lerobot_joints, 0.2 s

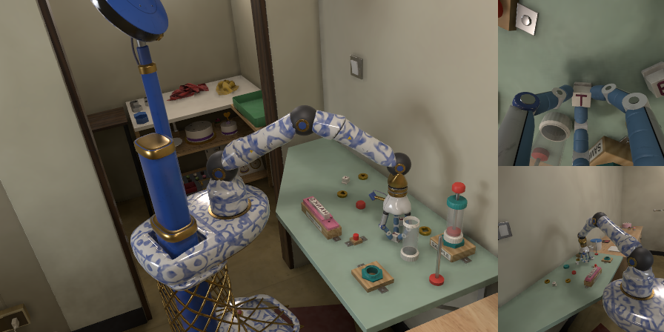R joints 49 55 -3 70 -5 56 -24, 401 -469 24, -11 -7 -99, 91 -40 -7, 22, tips 0 -20 147, 17 12 147, -14 8 146. Torso joints 526. Camera -607 -1179 980, 48 74 -47, 79 -60 -13
{"j1.pos": 48.9, "j2.pos": 55.1, "j3.pos": -3.4, "j4.pos": 69.9, "j5.pos": -5.4, "j6.pos": 56.0, "j7.pos": -24.3, "grip.pos": 15, "thumb_x.pos": 0.0, "thumb_y.pos": -19.5, "thumb_z.pos": 146.9, "index_x.pos": 17.5, "index_y.pos": 11.6, "index_z.pos": 146.5, "middle_x.pos": -13.7, "middle_y.pos": 7.9, "middle_z.pos": 146.0, "t1.pos": 526.2}

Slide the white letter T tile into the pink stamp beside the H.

{"j1.pos": 48.7, "j2.pos": 54.3, "j3.pos": -3.5, "j4.pos": 69.8, "j5.pos": -5.4, "j6.pos": 56.9, "j7.pos": -24.3, "grip.pos": 5, "thumb_x.pos": 0.0, "thumb_y.pos": -12.5, "thumb_z.pos": 144.1, "index_x.pos": 9.0, "index_y.pos": 5.5, "index_z.pos": 142.6, "middle_x.pos": -7.3, "middle_y.pos": 4.1, "middle_z.pos": 142.9, "t1.pos": 526.2}
